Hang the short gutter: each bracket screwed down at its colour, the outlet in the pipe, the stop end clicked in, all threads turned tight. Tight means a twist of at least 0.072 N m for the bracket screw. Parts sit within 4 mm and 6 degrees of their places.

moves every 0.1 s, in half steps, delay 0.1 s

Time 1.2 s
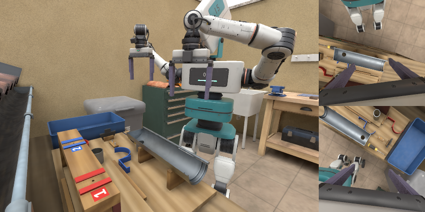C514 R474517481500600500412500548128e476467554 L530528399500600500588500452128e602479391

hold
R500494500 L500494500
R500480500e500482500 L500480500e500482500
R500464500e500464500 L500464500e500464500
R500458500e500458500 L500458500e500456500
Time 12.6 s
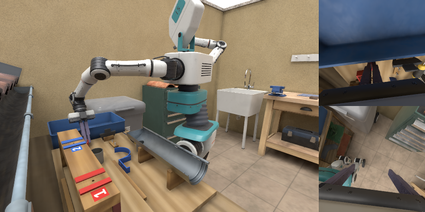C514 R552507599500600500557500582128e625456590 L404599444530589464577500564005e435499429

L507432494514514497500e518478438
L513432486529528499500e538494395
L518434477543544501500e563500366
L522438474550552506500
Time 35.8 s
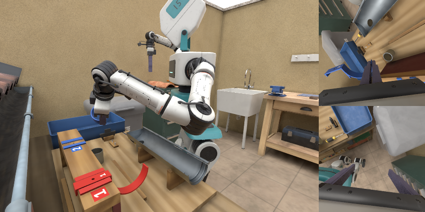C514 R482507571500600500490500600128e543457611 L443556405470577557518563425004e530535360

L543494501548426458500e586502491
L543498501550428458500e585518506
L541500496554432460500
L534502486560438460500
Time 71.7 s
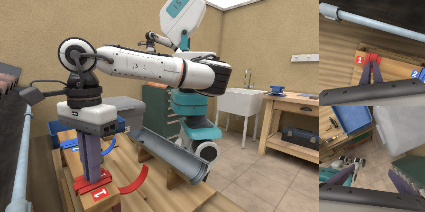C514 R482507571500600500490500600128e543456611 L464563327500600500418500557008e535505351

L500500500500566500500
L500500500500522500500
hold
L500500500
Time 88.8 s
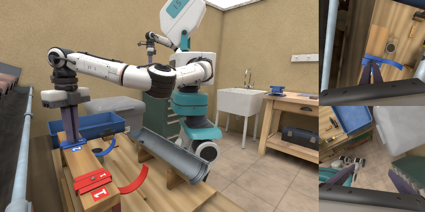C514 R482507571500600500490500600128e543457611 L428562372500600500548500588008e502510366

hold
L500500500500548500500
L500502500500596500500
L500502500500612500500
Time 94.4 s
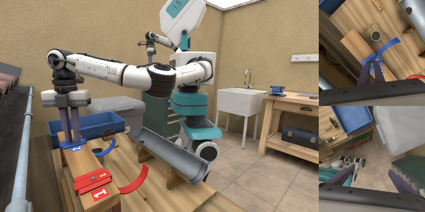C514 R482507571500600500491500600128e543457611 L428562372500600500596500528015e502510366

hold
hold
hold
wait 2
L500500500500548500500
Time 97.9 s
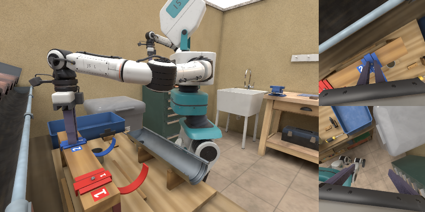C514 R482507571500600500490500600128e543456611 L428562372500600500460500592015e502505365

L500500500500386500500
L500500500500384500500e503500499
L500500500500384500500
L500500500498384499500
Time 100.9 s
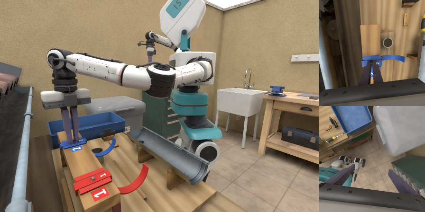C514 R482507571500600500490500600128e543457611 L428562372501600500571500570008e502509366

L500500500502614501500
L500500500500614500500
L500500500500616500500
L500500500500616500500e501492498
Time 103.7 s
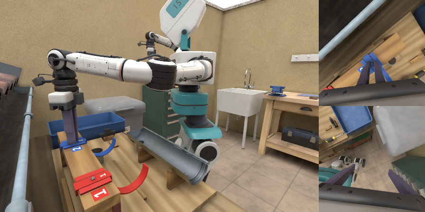C514 R482507571500600500490500600128e543456611 L428562372500600500486500599015e502505365

L500500500500400500500
L500500500500386500500
L500500500500384500500
L500500500500384500500e503502499
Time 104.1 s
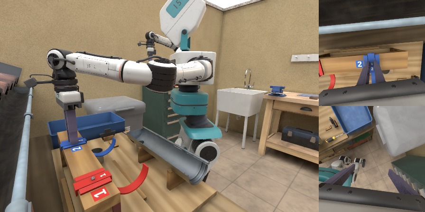C514 R482507571500600500490500600128e543456611 L428562372500600500425500567015e502506365

L500500500498384499500
L500500500498384499500
L499500502500384500500e500500500
L500500500500384500500
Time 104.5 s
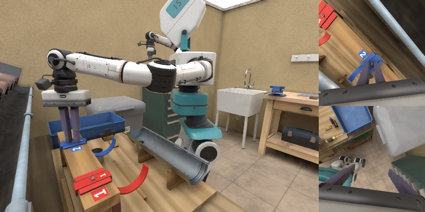C514 R482507571500600500490500600128e543457611 L428562372500600500401500484015e502506365

L501500498500384500500
L500502500498384499500
L500500500498384499500e497498501
L500500500500384500500
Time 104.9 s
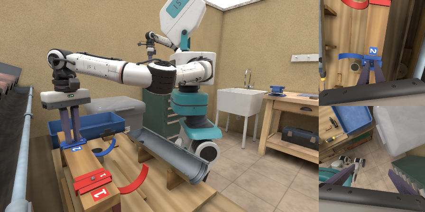C514 R482507571500600500490500600128e543456611 L428562372500600500451500413015e502507366

L501500498500384500500
L500500500500384500500
L501500503500384500500
L499500502500384500500e500498500
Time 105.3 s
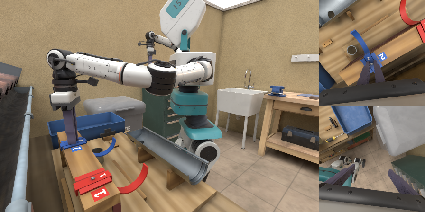C514 R482507571500600500490500600128e543457611 L428562372500600500537500407015e502508366

L500500500500384500500
L501500498500384500500
L500500500500384500500
L500500500500384500500
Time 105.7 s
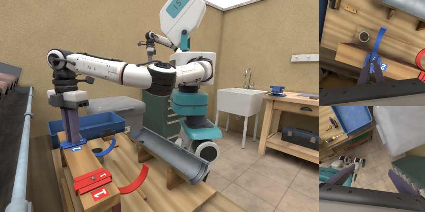C514 R482507571500600500490500600128e543457611 L428562372500600500596500470015e502508366

L500500500500384500500
L500500500500384500500e500502500
L500500500500392500493
L500500500500434500500
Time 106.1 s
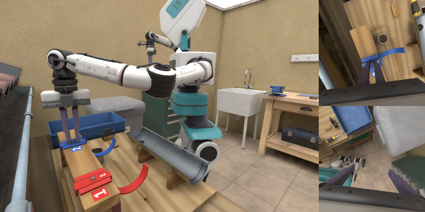C514 R482507571500600500490500600128e543457611 L428562372500600500583500555015e502510366

L500500500500478500500
hold
hold
hold
L500500500500550500500
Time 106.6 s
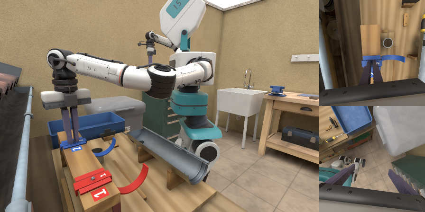C514 R482507571500600500490500600128e543457611 L428562372500600500571500570008e502510366

L500500500500600500500
L500500500500614500500e501490498
L500500500500616500500
L500500500500616500500
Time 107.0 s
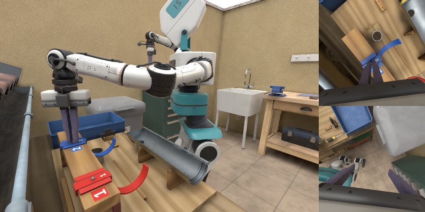C514 R482507571500600500490500600128e543456611 L428562372500600500600500507008e502509366

L500500500500616500500
L500500500500616500500
L500500500500616500500e501492498
L500500500500616500500
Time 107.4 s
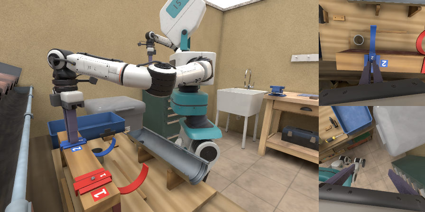C514 R482507571500600500490500600128e543456611 L428562372500600500568500427008e502509366

L500500500500616500500
L500500500500616500500
L500500500501616498500
L500500500501616498500e500488500
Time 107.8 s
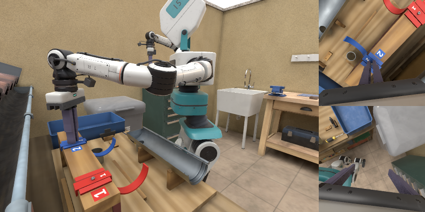C514 R482507571500600500490500600128e543457611 L428562372500600500486500401008e502508365

L500500500500616500500
L500500500500616500500
L500500500500616500500
L500500500502616501500
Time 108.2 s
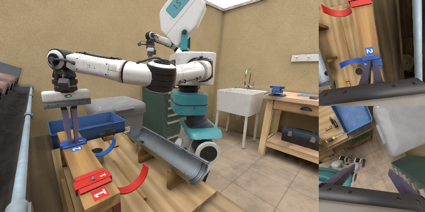C514 R482507571500600500490500600128e543456611 L428562372501600500414500449008e502506366

L500500500502616501500
L500500500500616500500
L500500500500616500500e501490498
L500500500500616500500
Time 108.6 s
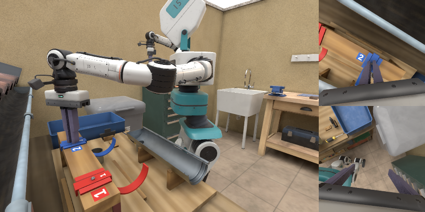C514 R482507571500600500491500600128e543456611 L428562372501600500406501535008e502506365

L500500500502616501500
L500500500502616501500
L500500500500608500507
L500500500500566500500
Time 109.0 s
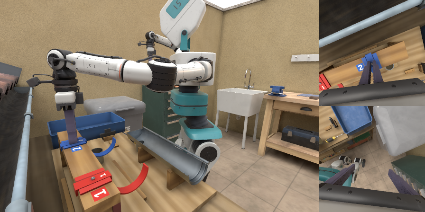C514 R482507571500600500490500600128e543457611 L428562372500600500467500595008e502505365

L500500500500522500500
hold
L500500500500500500500
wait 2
L500500500500450500500
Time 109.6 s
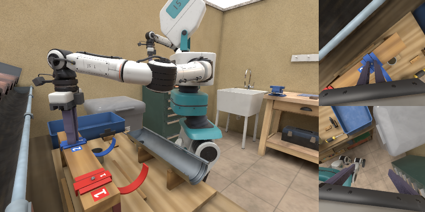C514 R482507571500600500490500600128e543457611 L428562372500600500486500599015e502505365

L500500500500400500500e503496499
L500500500500386500500
L500500500500384500500
L500500500500384500500
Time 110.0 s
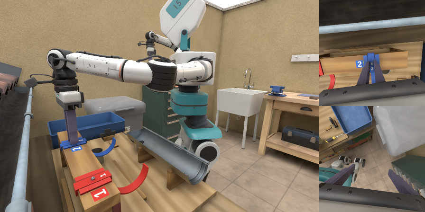C514 R482507571500600500491500600128e543456611 L428562372500600500425500567015e502505365

L500500500498384499500
L500500500498384499500e497498501
L500500500500384500500
L500500500500384500500
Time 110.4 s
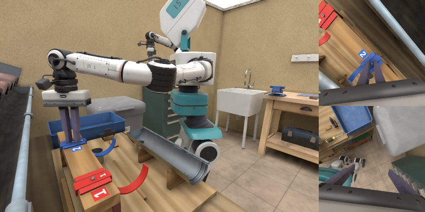C514 R482507571500600500490500600128e543457611 L428562372500600500401500484015e502506365

L500500500500384500500
L500500500500384500500
L500500500500384500500e500500500
L500500500500384500500
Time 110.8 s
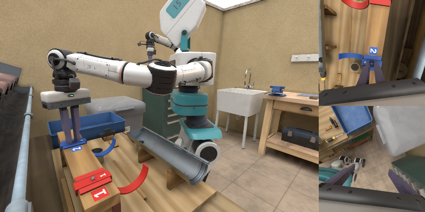C514 R482507571500600500490500600128e543457611 L428562372500600500451500413015e502507365

L500500500500384500500
L500502500501384498500
L500500500501384498500e499502502
L500500500498384499500
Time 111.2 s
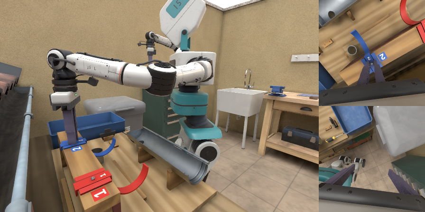C514 R482507571500600500491500600128e543457611 L428562372500600500547500412015e502508366

L500500500498384499500
L499500502500384500500e500498500
L500500500500384500500
L501500498500384500500
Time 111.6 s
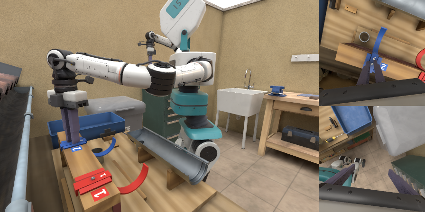C514 R482507571500600500490500600128e543457611 L428562372501600500598499481015e502508366

L500500500500384500500
L500500500500384500500
L500500500500394500485
L500500500500434500500
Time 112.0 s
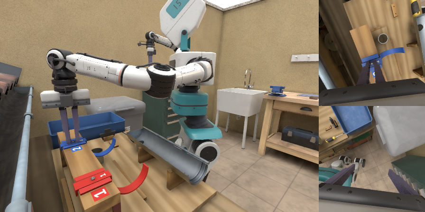C514 R482507571500600500490500600128e543457611 L428562372501600500584499555015e502510366

hold
hold
L500500500498500499500
hold
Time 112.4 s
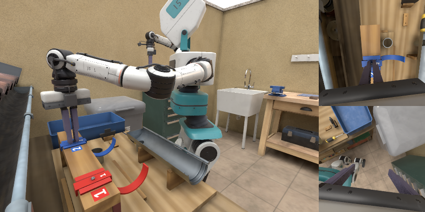C514 R482507571500600500490500600128e543457611 L428562372501600500571499570007e501510367

hold
hold
L500500500500550500500e503492497
L500500500502598501500
L500500500502614501500
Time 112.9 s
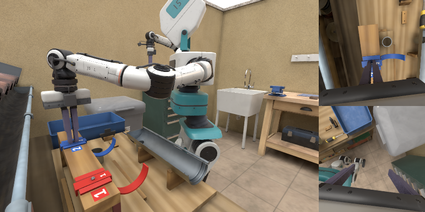C514 R482507571500600500490500600128e543457611 L428562372501600500581500558007e501510366

L500500500500616500500
L500500500500616500500
L500500500500616500500e501492498
L500500500500616500500
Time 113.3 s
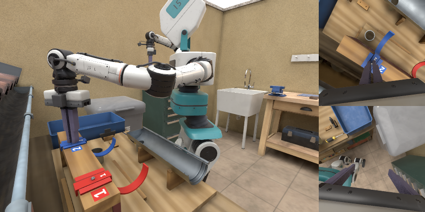C514 R482507571500600500490500600128e543457611 L428562372500600500597500474007e502509366

L500500500500616500500
L500500500500616500500
L500500500500616500500e501494498
L500500500501616498500
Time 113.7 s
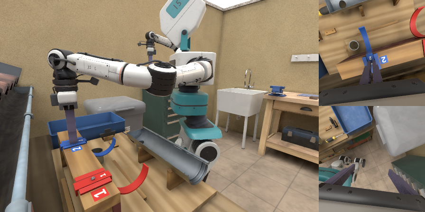C514 R482507571500600500490500600128e543457611 L428562372500600500540500408007e502508366

L500500500501616498500
L500500500502616501500
L500500500502616501500e501494498
L499500502500616500500
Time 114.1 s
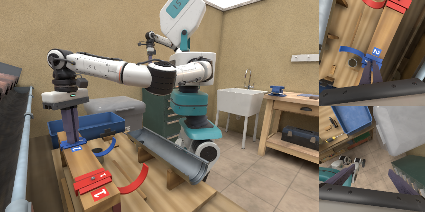C514 R482507571500600500490500600128e543457611 L428562372500600500454500411007e502507365

L499500502500616500500
L499500502500616500500
L500500500500616500500e501492498
L500500500500616500500
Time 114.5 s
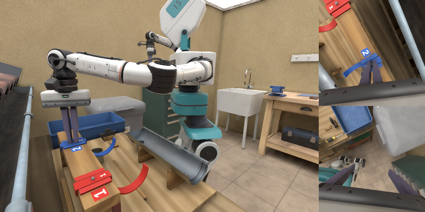C514 R482507571500600500490500600128e543456611 L428562371500600500402500480007e502507365

L499500502500616500500
L499500502501616498500
L499500502503616499500
L500500500502616501500e506492496
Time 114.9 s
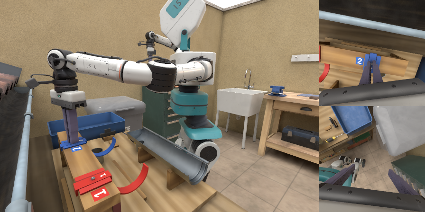C514 R482507571500600500490500600128e543457611 L428562371501600499422501563007e502506365

L500500500502610501510
L500500500500568500508
L500500500500524500500
hold
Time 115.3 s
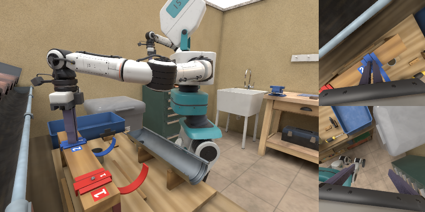C514 R482507571500600500491500600128e543456611 L428562372500600500485500599007e502505365

hold
hold
hold
hold
L500480500
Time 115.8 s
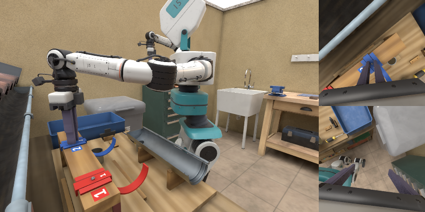C514 R482507571500600500490500600128e543456611 L428562372500600500486500599015e502505365

L502458501496502498500
L507442503486510496500
L520434509475522494503
L542428524470530489500e504448500
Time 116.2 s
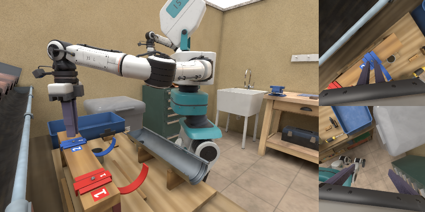C514 R482507571500600500490500600128e543456611 L430553372502600493492507599015e501500366

L565428541469532487506e515428495
L579428549471528486500e520422498
L584430553476522485500e519416506
L588432555478518484500e518414514
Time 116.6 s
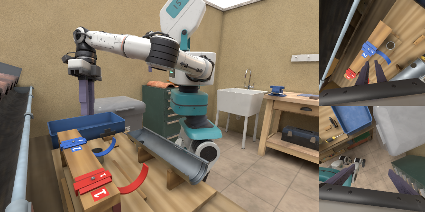C514 R482507571500600500490500600128e543457611 L444536381506595469516530594021e505483366

L591436558480516485504e517414522
L592442561480516485500e517410531
L596450560479516482503e517408542
L601468560480516481500e513414551
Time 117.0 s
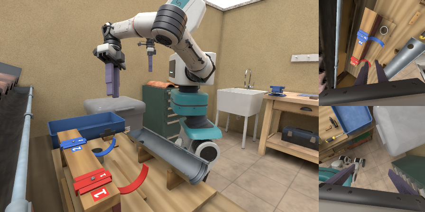C514 R482507571500600500490500600128e543456611 L461524392509589454530541586025e508468370

L601492560480518481500e512414564
L592526554483518480500e500426572
L581558545485516479500e474462567
L567588533489514480500e445500557
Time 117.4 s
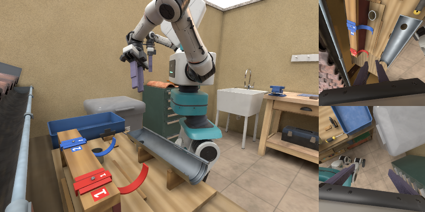C514 R482507571500600500490500600128e543456611 L483522405512578439548550573028e510450383

L553608525493512482503e427526554
L544614519494510484500
L540616517495510487500
L537616516498510488500
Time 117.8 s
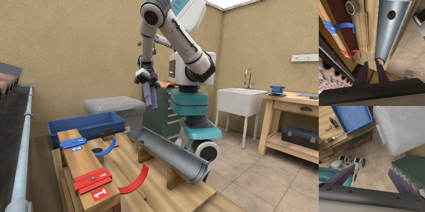C514 R482507571500600500490500600128e543457611 L495544410516570430561548562031e495454396

L536612517500508489500
L538594518501506492500
L538574518501504494500
L532548518
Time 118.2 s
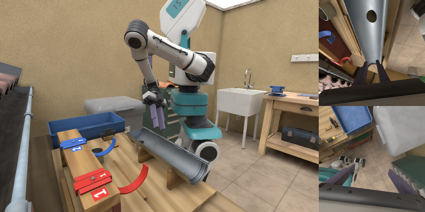C514 R482507571500600500490500600128e543457611 L504568414517567428569545557031e479472409

L523526516
L515510511
hold
hold
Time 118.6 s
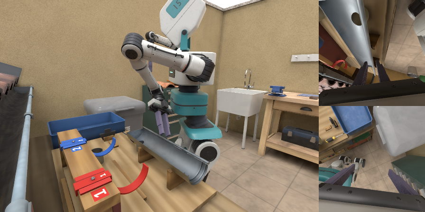C514 R482507571500600500490500600128e543457611 L509575417517567427570544556031e475479416

hold
L500500500500502500500
hold
hold
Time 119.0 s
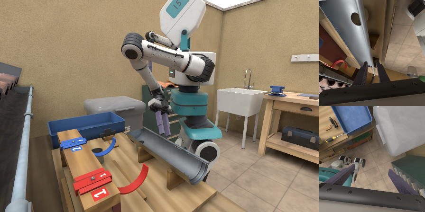C514 R482507571500600500490500600128e543457611 L509575417517567428570544556031e475479416

hold
hold
L502510486
L505522474
L506526470e498530473
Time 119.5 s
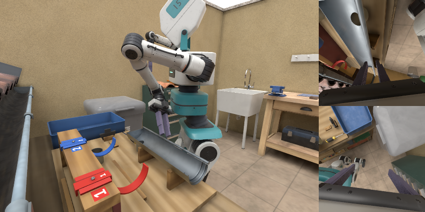C514 R482507571500600500490500600128e543457611 L509576416516567427570544556031e475480415

L506526470e499540461
L508526471e502544455
L507526473e504542456
L506522476500500500500e506536461
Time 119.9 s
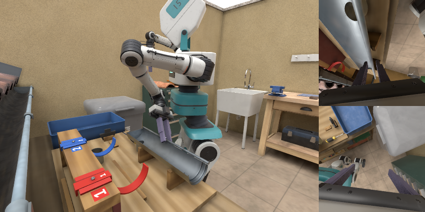C514 R482507571500600500490500600128e543457611 L511582409517567428570543556031e475488407

L504518480e506526470
L503510488
hold
hold
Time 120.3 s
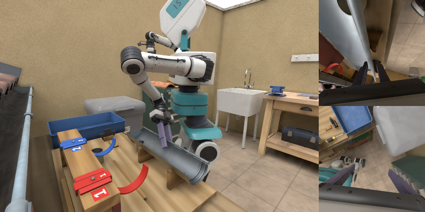C514 R482507571500600500490500600128e543457611 L512586405517567428570543556031e476494401

L499500502500500500469
hold
hold
hold
hold
